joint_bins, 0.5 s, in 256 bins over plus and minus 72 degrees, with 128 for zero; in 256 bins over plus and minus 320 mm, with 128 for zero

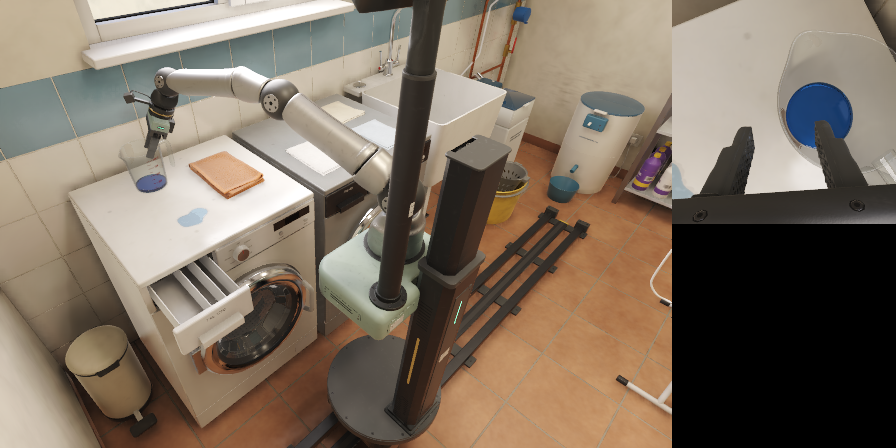R joints -14 60 14 40 8 61 -55, 755 323 1012, 21 42 -88, 94 -34 6, 47. Torso joints 514. Base. Camera -434 679 1652, 55 -53 -64, -69 -72 1

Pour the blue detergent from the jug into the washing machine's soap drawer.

122 144 127 107 126 132 131 109 128 128 128 128
